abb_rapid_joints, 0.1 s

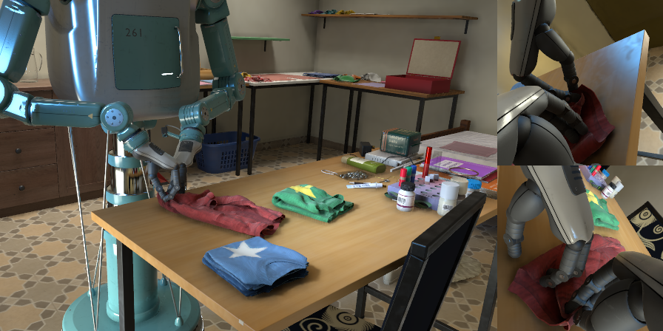R joints 6 30 -50 110 16 -52 8, 311 -71 35, 0 0 -100, 69 72 0, 0, tips 9 50 120, 22 53 125, 4 56 125. L joints 3 23 -59 106 -4 -46 23, 274 5 16, 6 -6 -100, -72 69 -9, 39, tips 16 -22 124, 21 -76 125, 4 -76 126. Torso joints 389. Base. Camera 1267 -648 440, -71 64 -28, 66 75 4
T_ROB_R: MoveAbsJ [6.1,29.6,-49.9,110.2,15.5,-51.6,8.3], vmax, fine, tool0;
T_ROB_R: g_MoveTo 0.0;
T_ROB_R: Set_thumb [9.0,50.0,119.7];
T_ROB_R: Set_index [21.8,52.9,124.7];
T_ROB_R: Set_middle [4.3,55.8,125.1];
T_ROB_L: MoveAbsJ [3.1,23.2,-58.9,106.1,-4.3,-45.5,23.1], vmax, fine, tool0;
T_ROB_L: g_MoveTo 39.4;
T_ROB_L: Set_thumb [15.6,-21.8,123.7];
T_ROB_L: Set_index [20.9,-76.3,125.4];
T_ROB_L: Set_middle [3.7,-76.2,125.9];
Set_torso [388.5];
Set_base [0.0,0.0,0.0];

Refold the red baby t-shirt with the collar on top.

T_ROB_R: MoveAbsJ [6.2,29.6,-49.9,110.2,15.6,-51.6,8.3], vmax, fine, tool0;
T_ROB_R: Set_thumb [18.7,68.2,109.8];
T_ROB_R: Set_index [19.4,35.3,116.1];
T_ROB_R: Set_middle [4.8,46.3,120.5];
T_ROB_L: MoveAbsJ [3.1,23.0,-58.9,105.4,-4.4,-45.2,23.1], vmax, fine, tool0;
T_ROB_L: g_MoveTo 39.6;
T_ROB_L: Set_thumb [15.0,-20.3,124.7];
T_ROB_L: Set_index [20.9,-75.2,125.4];
T_ROB_L: Set_middle [3.7,-74.3,125.7];
Set_base [0.0,0.2,0.0];
